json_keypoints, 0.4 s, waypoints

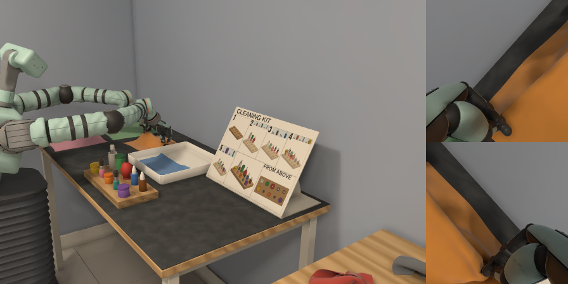R 749 -90 846, 0 0 -100, 100 1 0, 0, tips 10 41 101, 17 33 102, 3 49 105. L 745 99 844, 0 0 -100, -100 -1 0, 0, tips 9 -49 98, 17 -31 101, 4 -58 103. Base. Camera -110 -1748 1461, 54 78 -32, 83 -56 0
{"right": {"points": [749.1, -90.4, 965.5, 738.8, -90.5, 845.5, 758.8, -90.2, 845.5], "thumb": [9.9, 41.0, 100.8], "index": [17.0, 32.9, 101.7], "middle": [3.4, 48.8, 105.4]}, "left": {"points": [744.6, 98.8, 963.8, 734.7, 98.7, 843.8, 754.7, 99.0, 843.8], "thumb": [9.3, -48.6, 97.8], "index": [16.6, -31.0, 100.8], "middle": [3.7, -57.7, 103.2]}, "base": [0.0, 0.0, 0.000]}

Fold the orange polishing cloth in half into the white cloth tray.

{"right": {"points": [750.0, -91.3, 970.7, 738.5, -90.8, 850.8, 758.5, -90.7, 850.6], "thumb": [16.8, 61.5, 88.7], "index": [14.3, 18.3, 91.6], "middle": [4.1, 35.9, 99.2]}, "left": {"points": [745.0, 99.1, 968.8, 735.0, 99.0, 848.8, 755.0, 99.2, 848.8], "thumb": [16.4, -62.5, 89.5], "index": [14.7, -18.1, 92.2], "middle": [4.1, -54.7, 101.7]}, "base": [0.1, 0.9, 0.000]}
